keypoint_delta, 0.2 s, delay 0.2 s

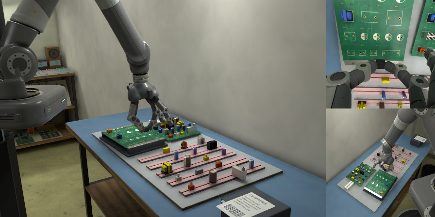R -80 397 1199, 5 100 2, 83 -6 55, 12, tips 0 -19 175, 30 95 176, 0 17 177, -30 95 176. Base. Camera 1301, -1 27 96, 100 3 0

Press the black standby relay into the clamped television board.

R409501545509499509489500496t500522490i500500500m500466482r500500500 B500500500
